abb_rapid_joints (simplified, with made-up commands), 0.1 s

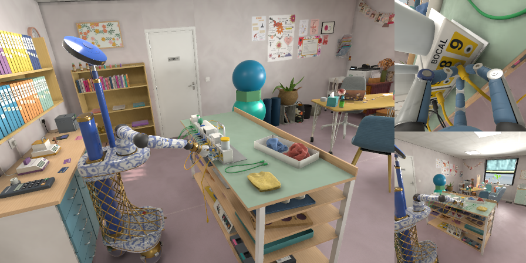R joints 70 84 69 93 -131 19 -127, 709 -214 910, 83 7 -55, -55 -5 -83, 19, tips 0 -14 143, 17 10 145, -16 9 145. Torso joints 584. Base. Camera 294 -1567 1660, 19 91 -36, 97 -24 -8
MoveAbsJ [70.4,84.3,68.8,93.3,-131.4,18.7,-126.6], v10, fine, tool0;
g_MoveTo 19.0;
Set_thumb [0.0,-13.6,143.4];
Set_index [17.3,10.2,145.5];
Set_middle [-16.3,9.4,145.3];
Set_torso [583.8];
Set_base [0.0,0.0,0.0];

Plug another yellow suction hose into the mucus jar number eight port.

MoveAbsJ [73.7,91.5,73.3,95.3,-141.3,21.3,-125.0], v300, fine, tool0;
g_MoveTo 22.8;
Set_thumb [0.0,-15.7,145.0];
Set_index [17.8,10.7,146.3];
Set_middle [-16.7,9.9,146.2];
Set_base [-0.2,0.0,0.0];
